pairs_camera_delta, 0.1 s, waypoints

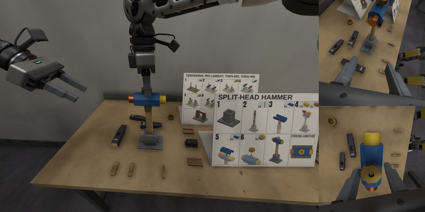R -43 -57 366, 0 82 58, 17 57 -80, 48. L -258 -43 336, 70 52 49, 15 57 -81, 55. Base. Head -12 35. Camera 461, 0 -82 -57

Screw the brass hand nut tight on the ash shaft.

R: position x=+0 y=+0 z=+0 rotation rx=+0.0 ry=-22.1 rz=-15.5 grip=+1 | L: position x=+1 y=+1 z=+0 | base forward=+0 left=+0 turn_left=+0.0 | head pan=+0.1 tilt=+0.0
